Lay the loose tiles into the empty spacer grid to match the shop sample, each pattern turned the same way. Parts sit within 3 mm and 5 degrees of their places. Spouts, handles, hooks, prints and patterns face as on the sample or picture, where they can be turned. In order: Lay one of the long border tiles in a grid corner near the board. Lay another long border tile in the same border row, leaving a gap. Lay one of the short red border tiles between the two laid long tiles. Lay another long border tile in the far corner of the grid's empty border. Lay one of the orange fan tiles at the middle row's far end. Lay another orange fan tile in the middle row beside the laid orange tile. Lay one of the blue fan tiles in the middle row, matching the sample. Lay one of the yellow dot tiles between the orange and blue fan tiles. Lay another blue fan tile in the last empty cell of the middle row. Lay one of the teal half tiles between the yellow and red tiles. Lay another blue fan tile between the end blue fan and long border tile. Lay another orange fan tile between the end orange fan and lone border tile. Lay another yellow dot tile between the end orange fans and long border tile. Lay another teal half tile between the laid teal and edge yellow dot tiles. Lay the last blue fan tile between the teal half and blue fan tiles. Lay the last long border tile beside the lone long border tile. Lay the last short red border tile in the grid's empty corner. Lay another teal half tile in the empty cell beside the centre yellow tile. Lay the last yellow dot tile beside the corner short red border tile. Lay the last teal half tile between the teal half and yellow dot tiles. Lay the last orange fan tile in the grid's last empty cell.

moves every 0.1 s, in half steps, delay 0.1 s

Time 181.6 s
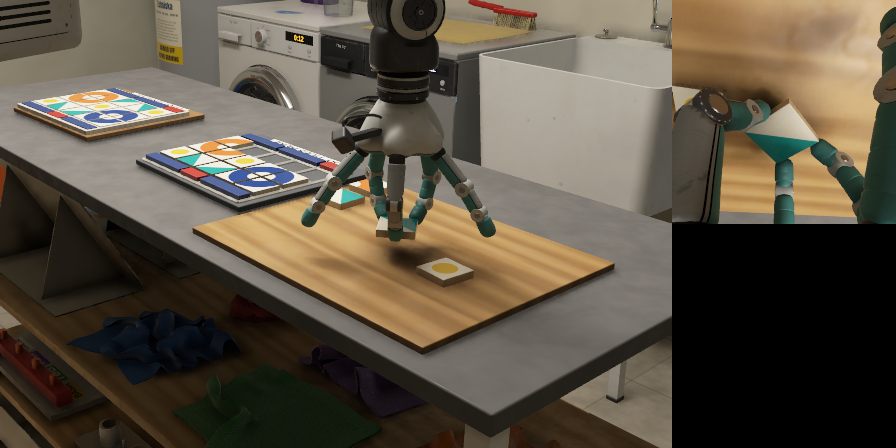C521 R518595507500600500513500599050t500467647i603467637m519527647r481527647l394465635e472444488

R460488579500478500500
R455492586501478501500
R454496590501478501500
R455498589500478500500
R454498587500478500500
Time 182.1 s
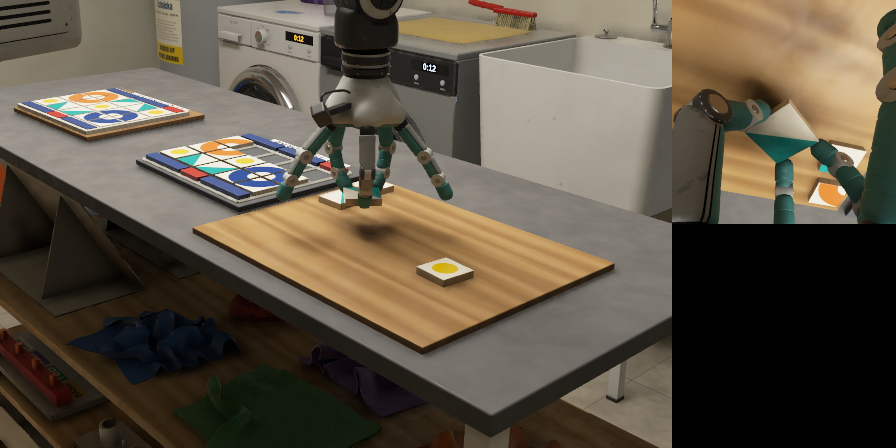C521 R508593529500600500493500600050t500467647i601467638m519527647r481527647l398467638e465442500

R454496587503480500500
R455496589503480500500
R455498589500478500500
R455498589500478500500t500504499m499497499r501496498
R457498587501478501500
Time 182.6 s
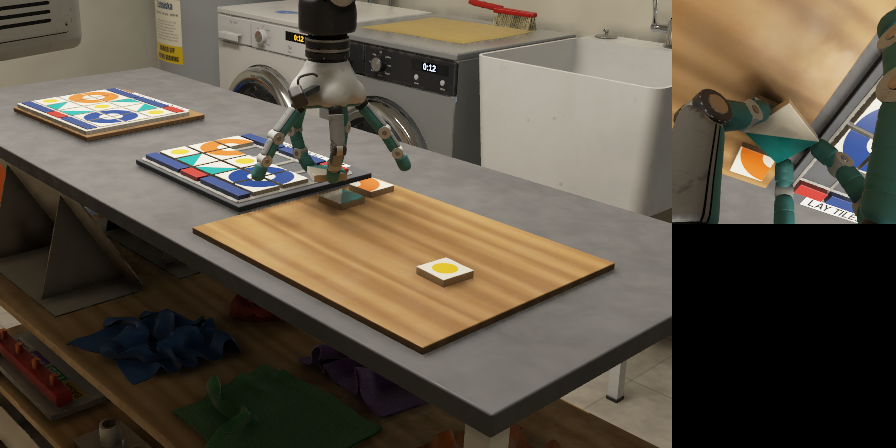C521 R496593553500600500473500596050t500467647i601467638m519527647r481527647l398467638e457444514

R457498587503478500500
R455498586501478499500
R455498586500478500500
R457500584501478501500
R461502580501478501500
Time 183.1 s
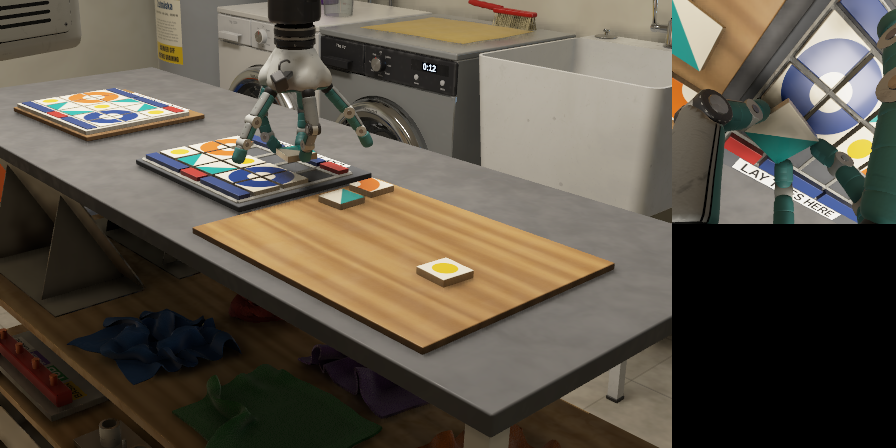C521 R484593577500600500454500589050t500467647i601467638m519527646r480526646l398467638e448449525

R464504572501478501500
R470506563501480499500
R474508553501482499500
R481508538501486501500
R487506527501488501500
